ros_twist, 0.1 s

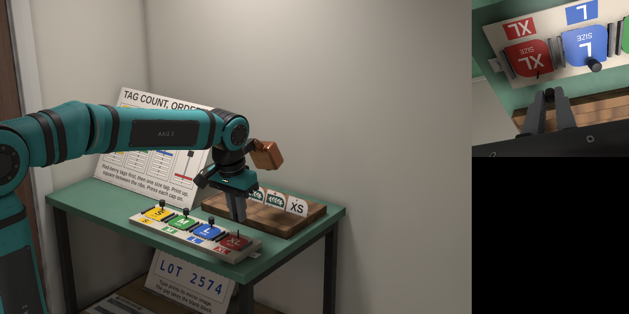R 594 40 67, 17 3 -98, -18 98 0, 14. Camera -355 -1072 786, 60 71 -37, 76 -65 -2

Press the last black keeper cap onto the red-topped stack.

twist: {linear: {x: -0.023, y: -0.032, z: -0.019}, angular: {x: 0.00, y: 0.00, z: 0.00}}
gripper: {position: 0.007}
